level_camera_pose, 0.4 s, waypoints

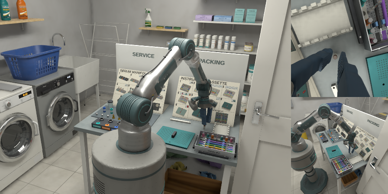R 393 733 1416, 10 99 -13, -82 1 -57, 19. Base. Camera 786, 1 37 93, 100 -2 0
R598683604510599487418501443019 B500500500

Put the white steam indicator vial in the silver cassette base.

R599690604510599487418501443019
